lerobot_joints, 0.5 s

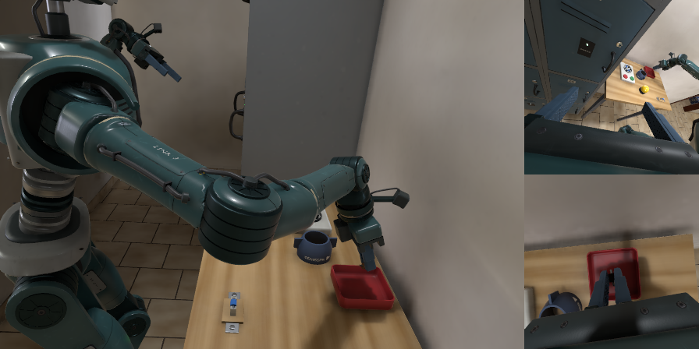R joints 70 60 -79 93 -117 71 51, 548 -368 940, 35 -10 -93, -27 -96 0, 11. L joints -25 56 72 128 -65 89 -1, 308 366 1190, 60 -58 -55, -51 -81 29, 110. Torso joints 445. Base. Camera 67 -835 1386, 40 83 -40, 91 -41 7
{"right_j1.pos": 70.3, "right_j2.pos": 60.2, "right_j3.pos": -78.8, "right_j4.pos": 92.6, "right_j5.pos": -116.7, "right_j6.pos": 70.8, "right_j7.pos": 51.5, "right_grip.pos": 10, "left_j1.pos": -25.1, "left_j2.pos": 56.3, "left_j3.pos": 71.6, "left_j4.pos": 128.4, "left_j5.pos": -64.6, "left_j6.pos": 89.2, "left_j7.pos": -0.9, "left_grip.pos": 100, "t1.pos": 444.9, "forward.pos": 0.0, "left.pos": 0.0, "turn_left.pos": 0.0}

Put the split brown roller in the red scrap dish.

{"right_j1.pos": 64.9, "right_j2.pos": 58.0, "right_j3.pos": -80.5, "right_j4.pos": 89.8, "right_j5.pos": -120.8, "right_j6.pos": 64.6, "right_j7.pos": 53.6, "right_grip.pos": 7, "left_j1.pos": -25.1, "left_j2.pos": 56.3, "left_j3.pos": 71.6, "left_j4.pos": 128.4, "left_j5.pos": -64.6, "left_j6.pos": 89.2, "left_j7.pos": -0.9, "left_grip.pos": 100, "t1.pos": 445.0, "forward.pos": -0.2, "left.pos": -0.1, "turn_left.pos": 0.0}
